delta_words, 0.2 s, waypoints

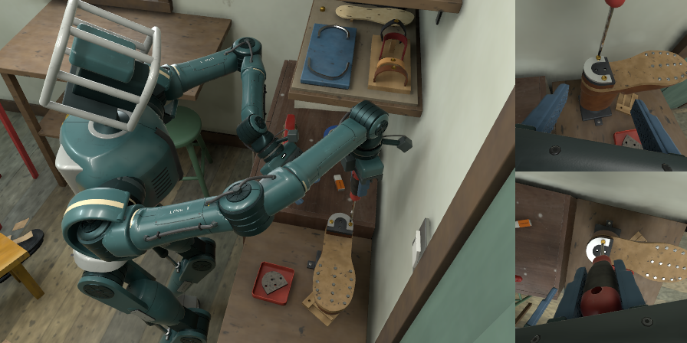R 238 813 663, 8 100 1, 23 -1 -97, 32. L 128 905 725, 68 57 -46, -56 0 -83, 76. Base. Camera 1186, 0 76 65, 100 0 0

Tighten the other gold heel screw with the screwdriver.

R away 1 tipnear 2 ccw 56 close 32 L right 0 cw 1 B500500500
